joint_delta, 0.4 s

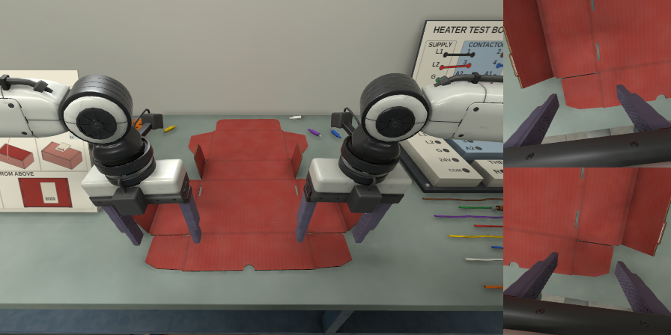R joints 103 42 -100 116 98 -82 72, 396 -145 49, 0 4 -100, 1 -100 -4, 99. L joints 110 43 -109 118 102 -77 72, 392 158 48, 0 -4 -100, 2 -100 4, 100. Torso joints 358. Base. Head 0 42. Camera 154 0 434, 74 0 -67, 0 -100 0

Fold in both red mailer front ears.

R471501465494461539492500 L459501477495454533498500 B500500500
